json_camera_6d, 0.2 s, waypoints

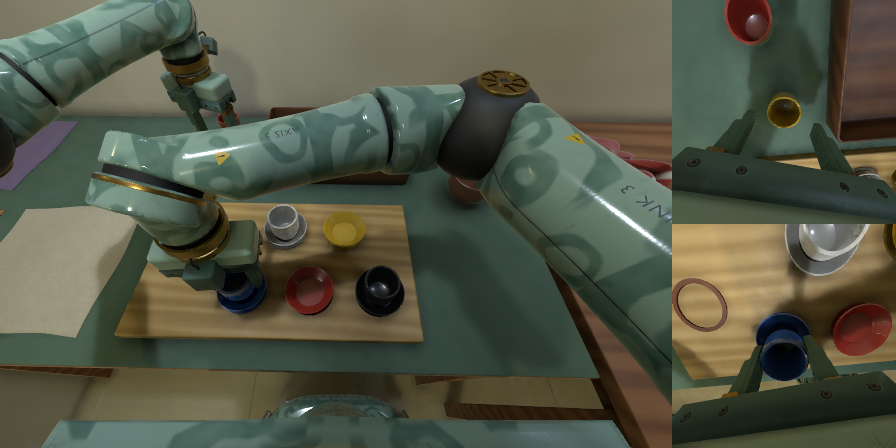R -150 83 387, -1 56 83, 100 -7 5, 50. L -246 -189 544, 0 56 83, 94 29 -19, 73. Base. Head 0 56. Camera 437, 0 -56 -83
{"right": {"position": [-0.150, 0.083, 0.387], "rotation": [-0.084, -0.823, 0.561, 0.996, -0.066, 0.053], "gripper": 0.050}, "left": {"position": [-0.246, -0.189, 0.544], "rotation": [0.346, -0.779, 0.523, 0.938, 0.287, -0.193], "gripper": 0.073}, "base": [0.000, 0.000, 0.000], "head": [0.000, 0.978]}

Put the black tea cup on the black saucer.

{"right": {"position": [-0.150, 0.088, 0.393], "rotation": [-0.084, -0.824, 0.561, 0.996, -0.066, 0.054], "gripper": 0.046}, "left": {"position": [-0.246, -0.188, 0.545], "rotation": [0.354, -0.780, 0.516, 0.935, 0.296, -0.193], "gripper": 0.073}, "base": [0.000, 0.000, 0.000], "head": [0.000, 0.978]}
